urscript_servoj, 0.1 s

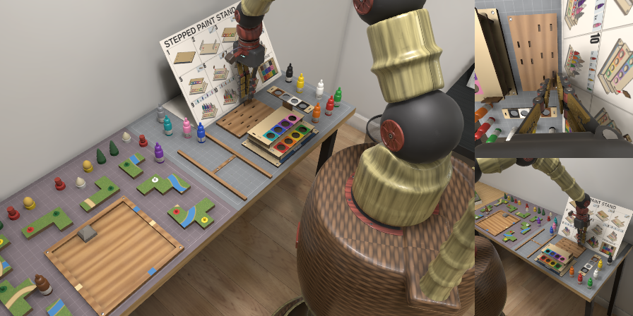R joints 54 41 32 68 0 38 67, 423 -540 859, 0 0 -100, 86 -52 0, 14. Torso joints 317. Base. Camera 229 581 1722, 14 -68 -72, -98 -20 0
servoj([0.9437, 0.7205, 0.5661, 1.1847, 0.0000, 0.6675, 1.1684])
rq_move(228)
set_torso([0.317])
set_base([0.000, 0.000, 0.0000])

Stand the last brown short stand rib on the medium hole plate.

servoj([0.9442, 0.7321, 0.5683, 1.1787, 0.0006, 0.6591, 1.1667])
set_base([0.000, 0.000, 0.0004])
